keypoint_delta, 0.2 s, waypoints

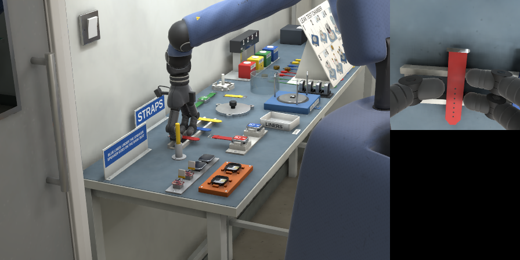R -66 752 1909, 0 100 0, 43 0 90, 22, tips 0 -24 159, 15 21 160, -15 21 160. Base. Camera 768, -1 36 93, 100 3 0

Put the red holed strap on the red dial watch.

R500501500505500511496500489t500507500i500493500m500493500 B500500500
